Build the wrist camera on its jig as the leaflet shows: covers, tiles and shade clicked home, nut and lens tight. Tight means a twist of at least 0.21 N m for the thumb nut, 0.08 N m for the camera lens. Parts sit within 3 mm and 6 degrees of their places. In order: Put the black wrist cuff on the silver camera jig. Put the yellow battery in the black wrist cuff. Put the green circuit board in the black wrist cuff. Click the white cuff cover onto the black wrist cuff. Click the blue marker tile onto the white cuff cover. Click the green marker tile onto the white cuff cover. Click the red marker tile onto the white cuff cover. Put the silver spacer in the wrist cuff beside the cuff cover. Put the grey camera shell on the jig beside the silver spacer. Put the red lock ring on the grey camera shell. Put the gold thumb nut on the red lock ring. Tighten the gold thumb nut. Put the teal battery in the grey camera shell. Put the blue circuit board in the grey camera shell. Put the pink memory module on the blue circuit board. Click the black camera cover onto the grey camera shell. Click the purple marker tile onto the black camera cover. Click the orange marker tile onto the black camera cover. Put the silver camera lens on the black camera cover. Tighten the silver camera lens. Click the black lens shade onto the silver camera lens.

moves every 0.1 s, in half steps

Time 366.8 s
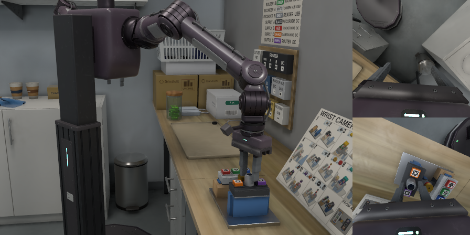C514 R551601486500600500438499578036e499491525 L410578767500600500426500568110e354475732

R497498500500400500500
R497498500500400497500
R497498500500402497500
R497498500500402500500
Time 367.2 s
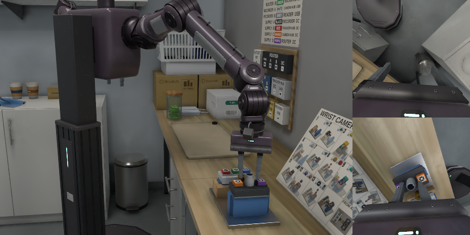C514 R551601486500600501401500514036e502486528 L410578767500600500426500568110e353475732

R498498501500400500500
R498498501500400497500
R497500500500400497500
R496498498499400498500
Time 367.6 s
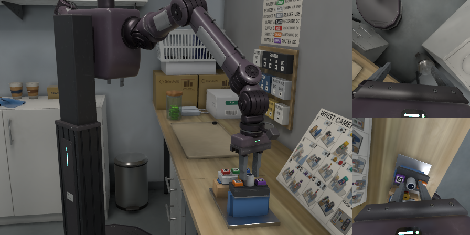C514 R551601486500600500419500441036e507482532 L410578767500600500426500568110e353475732

R497498500500400500500
R498498501500400500500e515496511
R498500501500424497500
R499498498500464497500
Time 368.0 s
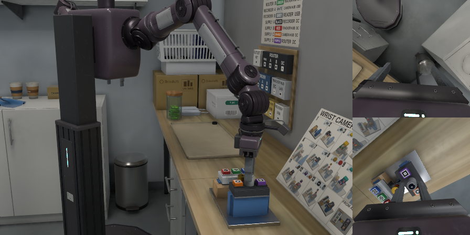C514 R551601486500600500469500405036e511481534 L410578767500600500426500568110e353475732

hold
R497498500500500500500
R497498500500502500496
hold
R497498500500500500500
hold
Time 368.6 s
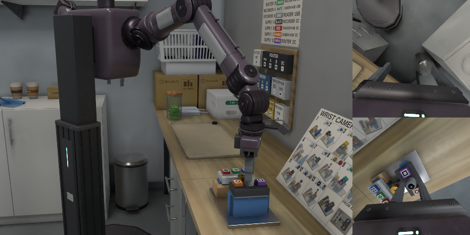C514 R551601486500600500470500405032e511481534 L410578767500600500426500568110e353475732

hold
R497498500500500500496
hold
R497498500500500500496
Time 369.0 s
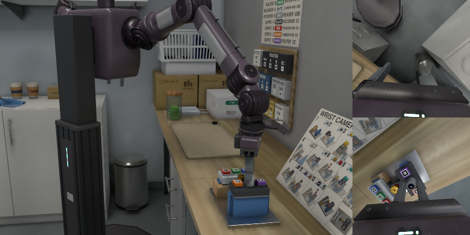C514 R551601486500600500470500405026e511481534 L410578767500600500426500568110e353475732

hold
R497498500500500500496
R497500500500524500500
R499500498500566500500
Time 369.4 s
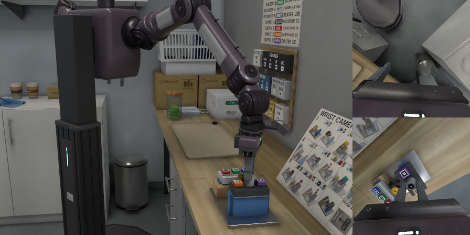C514 R551601486500600501457500410026e510481534 L410578767500600500426500568110e353475732

R499500498500594500500
R499500498500602500500
R497500500500602500500
R497500500500602500500
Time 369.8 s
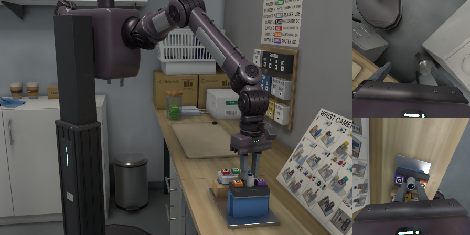C514 R551601486500600501406501465026e506483531 L410578767500600500426500568110e353475732

R499500498500604500500
R497500500501604502500
R497500500501602502500
R496500498500602503500
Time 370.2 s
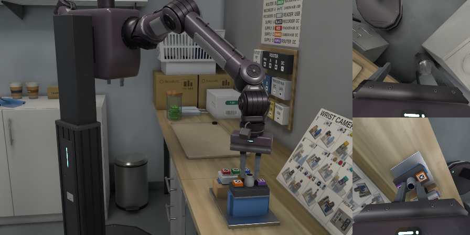C514 R551601486500600501409500542026e501487527 L410578767500600500426500568110e353475732

R496500498500602503500
R496500498500604500500
R494500499500604500500
R494500499501604502500
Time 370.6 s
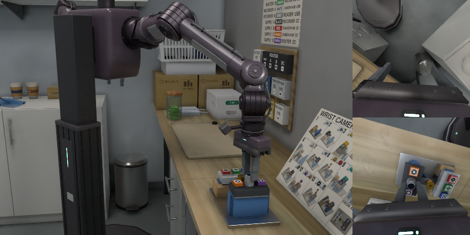C514 R551601486500600500466500594026e498492525 L410578767500600500426500568110e353475732

R496500501501602502500
R496500501501602502500
R496500501500604500500
R496500501500604500500
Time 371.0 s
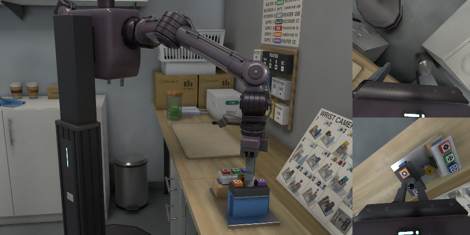C514 R551601486500600500542500591026e495499523 L410578767500600500426500568110e353475732

R496500501503602500500
R496498501503602500500
R496498501500604500500
R496498501500604500500
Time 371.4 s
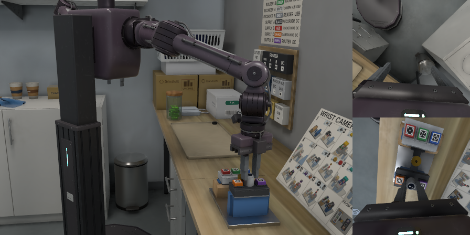C514 R551601486500600500594500534026e493505523 L410578767500600500426500568110e353475732

R496498501500602500500
R497498500500602500500
R498498501500580500500
R498498501502538499500
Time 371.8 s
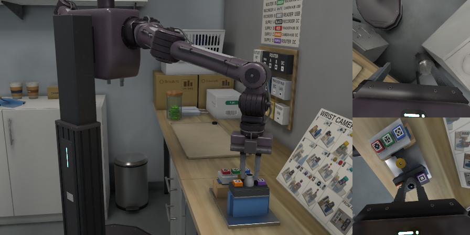C514 R551601486500600500596500471026e492510523 L410578767500600500426500568110e353475732

hold
R498498501500500500500
hold
hold
R498498501502498499514
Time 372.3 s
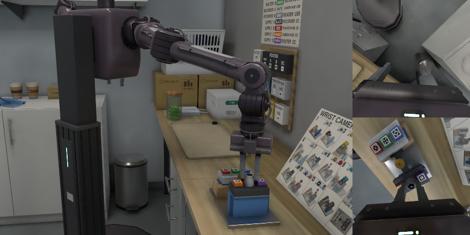C514 R551601486500600500595500469026e491510523 L410578767500600500426500568110e354475732

R498498501502498499510
R498498501500498500500
hold
hold
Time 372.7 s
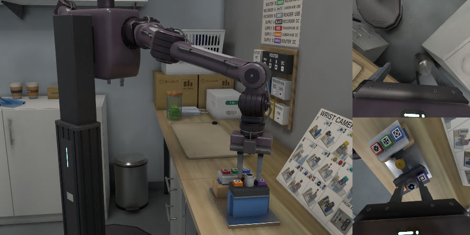C514 R551601486500600500595500470040e492510523 L410578767500600500426500568110e354475732

hold
hold
hold
R497498500500492500500
R498498501500478500500
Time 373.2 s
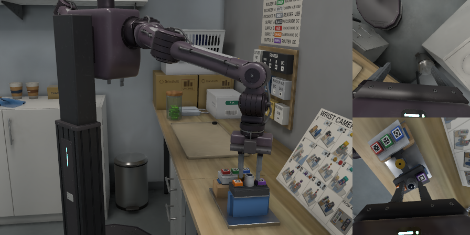C514 R551601486500600500596500471036e492510523 L410578767500600500426500568110e353475732

R498498501500454500500
R498498501500424500500
R497498500500406497500
R497498500500400497500
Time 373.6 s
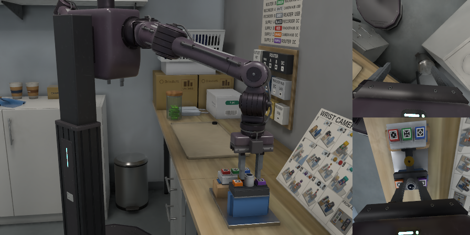C514 R551601486500600500597500523036e492506523 L410578767500600500426500568110e353475732

R496498501500400500500
R498498501500400500500
R499498498500400500500
R497498500499400498500
